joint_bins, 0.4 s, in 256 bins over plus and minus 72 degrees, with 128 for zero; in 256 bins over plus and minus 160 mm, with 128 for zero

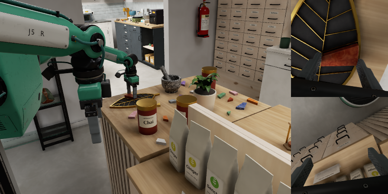R joints -13 126 24 132 122 -73 49, 393 -310 289, 0 0 -100, 0 100 0, 110. L joints 81 69 -97 100 -95 78 -128, 544 445 36, -3 1 -100, -34 94 2, 70. Torso joints 705. Base. Camera 450 -820 581, 13 90 -41, 99 -16 -5

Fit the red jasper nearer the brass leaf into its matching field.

128 128 128 128 128 128 128 255 127 128 128 128 128 127 128 196 128 128 128 128
